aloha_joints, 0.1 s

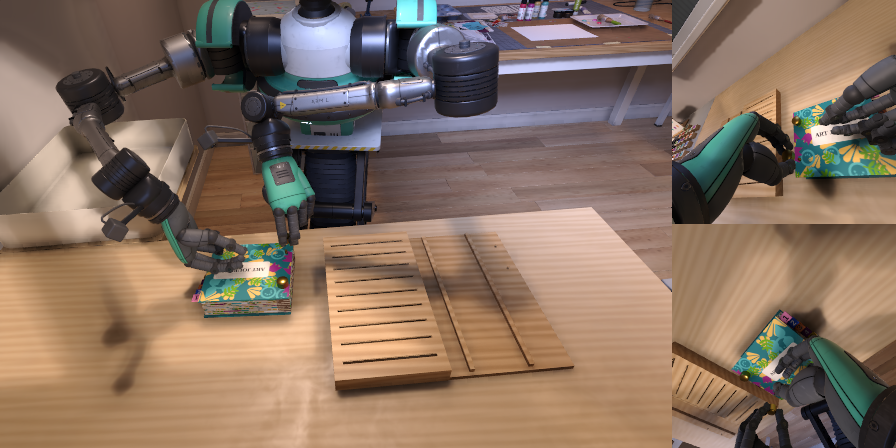R joints 87 55 -79 100 -72 72 -60, 507 -92 82, -15 92 -35, 6 -35 -94, 11, tips 15 34 125, 23 60 125, 6 60 126, -10 40 66, -21 39 60. L joints 111 15 -100 112 64 -102 125, 456 -16 91, 1 0 -100, -87 -49 0, 12, tips 15 -31 124, 23 -58 125, 7 -59 125, -10 -42 56, -22 -42 51. Torso joints 173. Base. Camera 990 154 570, -76 -11 -64, -12 99 -3
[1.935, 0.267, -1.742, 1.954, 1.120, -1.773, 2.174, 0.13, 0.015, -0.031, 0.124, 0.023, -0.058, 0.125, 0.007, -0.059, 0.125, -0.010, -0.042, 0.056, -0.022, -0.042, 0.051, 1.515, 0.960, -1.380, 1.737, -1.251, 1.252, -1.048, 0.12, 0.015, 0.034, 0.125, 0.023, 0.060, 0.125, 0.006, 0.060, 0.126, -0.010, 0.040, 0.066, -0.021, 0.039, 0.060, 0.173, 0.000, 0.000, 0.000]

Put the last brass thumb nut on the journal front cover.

[1.930, 0.264, -1.745, 1.947, 1.115, -1.769, 2.172, 0.00, 0.015, -0.045, 0.120, 0.022, -0.053, 0.123, 0.006, -0.051, 0.122, -0.010, -0.042, 0.056, -0.022, -0.041, 0.051, 1.502, 0.962, -1.381, 1.731, -1.242, 1.243, -1.062, 0.15, 0.015, 0.034, 0.124, 0.023, 0.060, 0.125, 0.007, 0.067, 0.127, -0.010, 0.040, 0.066, -0.021, 0.039, 0.060, 0.172, 0.000, 0.000, 0.000]
